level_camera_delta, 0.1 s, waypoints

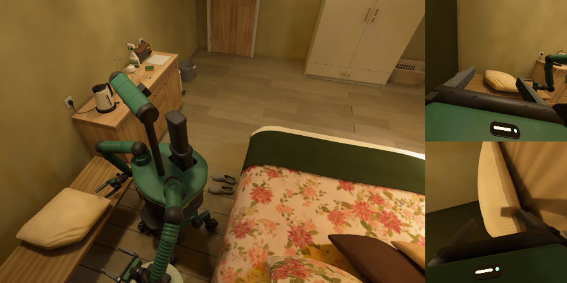R -868 1636 1052, -76 27 -59, 21 96 17, 110. L -516 1303 454, -90 7 43, 43 5 90, 110. Base. Camera 2209, -1 71 70, 100 1 0

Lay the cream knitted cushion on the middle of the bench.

R494433512513493484500 L501500499500500500500 B500500500
